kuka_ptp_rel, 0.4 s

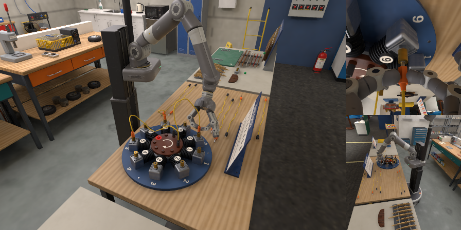R joints 15 45 -17 103 -51 37 18, 501 -409 968, -13 -53 -84, 95 -30 5, 8, tips 0 -17 157, 30 95 176, 0 15 161, -30 95 176. Torso joints 870. Base. Camera 525 -1292 1644, -16 82 -56, 98 18 0

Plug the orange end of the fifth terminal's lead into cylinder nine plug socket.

PTP_REL {A1 -0.20, A2 1.35, A3 -0.19, A4 -0.37, A5 0.02, A6 -0.87, A7 1.07}
GRIP(0.0)
SET_thumb({thumb_x 0.0, thumb_y -0.2, thumb_z 1.5})
SET_middle({middle_x 0.0, middle_y 0.5, middle_z -1.0})
